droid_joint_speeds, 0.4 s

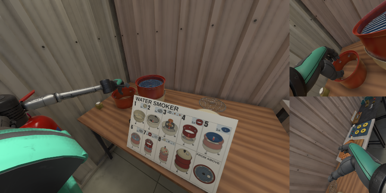R joints 19 55 43 134 -127 82 -66, 468 -398 480, 86 48 -16, 46 -87 -18, 96, tips 15 -12 123, 21 106 124, 4 106 125, -13 107 122, -28 104 102. L joints 78 94 -79 104 25 -44 78, 548 574 181, 37 26 -90, -75 -49 -45, 44, tips 15 -17 124, 21 -76 125, 4 -76 125, -12 -77 122, -28 -79 109. Torso joints 200. Base. Head 35 26. Camera 154 53 525, 65 52 -56, 57 -82 -10

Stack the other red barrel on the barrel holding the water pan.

[0.00, -0.01, 0.01, 0.00, 0.00, 0.01, 0.00, 0.00, 0.000, 0.000, 0.000, 0.000, 0.000, 0.000, 0.000, 0.000, 0.000, 0.000, 0.000, 0.000, 0.000, 0.000, 0.000, -0.15, -0.03, -0.14, -0.04, -0.38, 0.08, 0.45, 0.54, 0.000, 0.000, 0.000, 0.000, 0.000, 0.000, 0.000, 0.000, 0.000, 0.000, 0.000, 0.000, 0.000, 0.000, 0.000, 0.000, 0.000, 0.000, 0.000, 0.00, 0.00]
